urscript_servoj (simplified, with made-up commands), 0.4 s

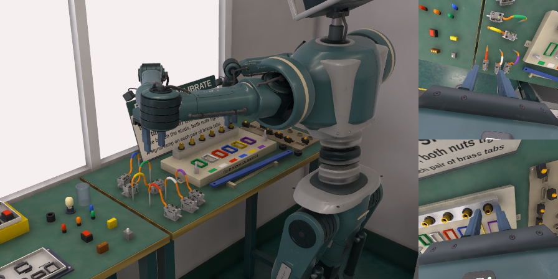R joints 72 29 -84 78 -105 85 -131, 528 -150 82, 0 -1 -100, 0 -100 1, 31. L joints 116 78 -117 120 -87 87 -139, 367 354 207, 0 1 -100, 1 -100 -1, 42. Torso joints 497. Base. Camera -692 1211 849, 64 -65 -42, -71 -70 0
right: servoj([1.2622, 0.5065, -1.4614, 1.3688, -1.8324, 1.4774, -2.2798])
right: rq_move(184)
left: servoj([2.0245, 1.3699, -2.0386, 2.0911, -1.5127, 1.5153, -2.4338])
left: rq_move(158)
set_torso([0.497])
set_base([0.000, 0.000, 0.0000])

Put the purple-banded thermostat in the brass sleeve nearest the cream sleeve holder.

right: servoj([1.2887, 0.6985, -1.4340, 1.5842, -1.7923, 1.5291, -2.2634])
left: servoj([1.8785, 1.2625, -2.0804, 2.2571, -1.6408, 1.3549, -2.1444])
